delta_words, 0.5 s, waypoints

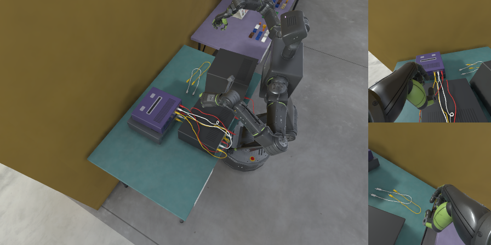R 242 1001 1346, 0 98 -19, -87 9 49, 11, tips 18 29 106, 17 66 108, 6 44 74, -10 40 66, -21 39 59. L 133 973 719, 12 91 40, 96 0 -27, 11, tips 18 -29 106, 17 -65 108, 6 -43 74, -10 -40 66, -21 -39 60. Base. Camera 1391, 0 86 51, 100 0 0

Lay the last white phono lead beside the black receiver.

R right 12 down 44 away 57 ccw 15 tipleft 2 open 1t500500500i500500500m500500500r500500500l499500500 L right 1 tipaway 0 open 1t500500500i500500500m500500500r500500499l500500500 B500500500
